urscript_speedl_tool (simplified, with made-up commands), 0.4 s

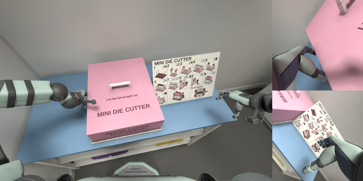R 401 498 263, 1 100 0, -34 0 94, 81, tips 13 -11 103, 18 89 104, 3 90 105, -10 90 102. L -286 625 363, 0 100 0, 25 0 -97, 81, tips 17 10 103, 21 -79 107, 5 -89 105, -8 -34 55. Base. Head 0 55. Camera 742, 0 82 58, 100 0 0

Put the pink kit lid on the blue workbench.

right: speedl(in_tool([0.000, -0.003, 0.001, 0.00, 0.00, 0.00]), a=5)
right: rq_move(0)
right: set_thumb([0.000, 0.000, 0.000])
right: set_index([0.000, 0.000, 0.000])
right: set_middle([0.000, 0.000, 0.000])
right: set_ring([0.000, 0.000, 0.000])
left: speedl(in_tool([0.017, -0.005, -0.147, 0.00, 0.00, 0.01]), a=5)
left: rq_move(41)
left: set_thumb([-0.014, -0.031, 0.004])
left: set_index([-0.005, 0.006, -0.002])
left: set_middle([0.000, 0.017, 0.000])
left: set_ring([0.000, 0.000, 0.000])
set_base([0.000, -0.001, -0.003])
set_head([0.00, 0.00])
